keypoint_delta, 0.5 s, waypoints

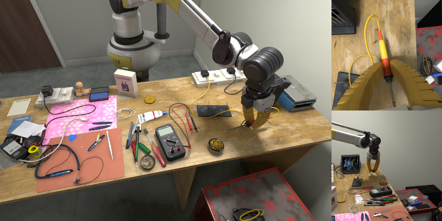R 325 495 409, 27 96 5, 34 -5 -94, 16. Camera 548, 0 72 69, 100 0 0

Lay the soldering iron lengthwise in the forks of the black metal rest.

R439463584514498490496500495
